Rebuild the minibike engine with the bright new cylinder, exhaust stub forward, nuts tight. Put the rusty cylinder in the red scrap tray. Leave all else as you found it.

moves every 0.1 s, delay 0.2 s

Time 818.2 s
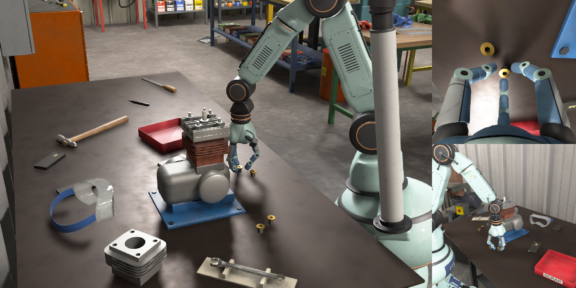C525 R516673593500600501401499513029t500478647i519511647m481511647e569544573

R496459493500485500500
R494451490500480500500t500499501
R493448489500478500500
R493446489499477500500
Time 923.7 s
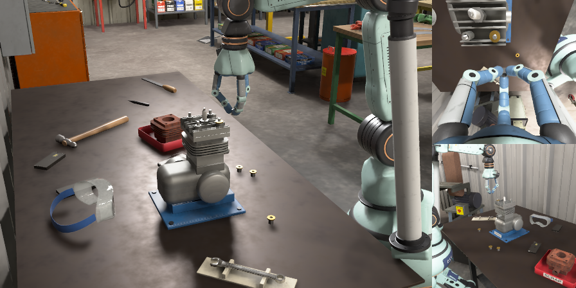C525 R505603537500600500599500483007t500490645i510506645m490506645e590537547

R495515506501499501500
R500511500
hold
R500501500500500500500
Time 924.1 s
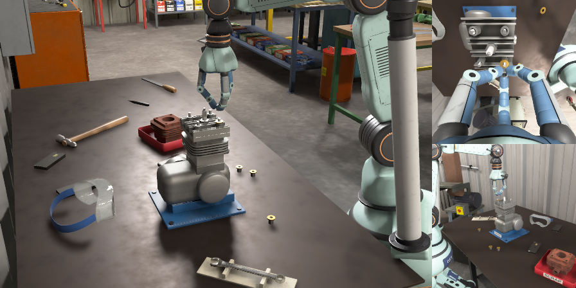C525 R499607544500600501599500485007t500490645i510506645m490506645e586538547

R500500500
hold
hold
hold
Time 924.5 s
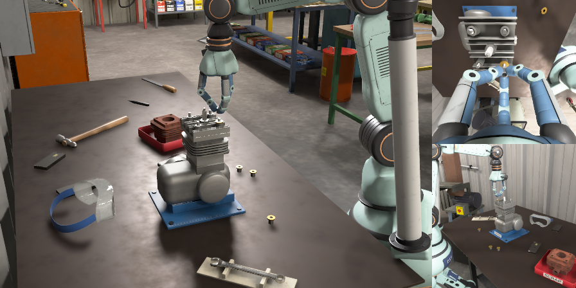C525 R499608544499600501599501485007t500490645i510506645m490506645e586538547

R500504500
R500508500
R500509500
R500507500
R500505500
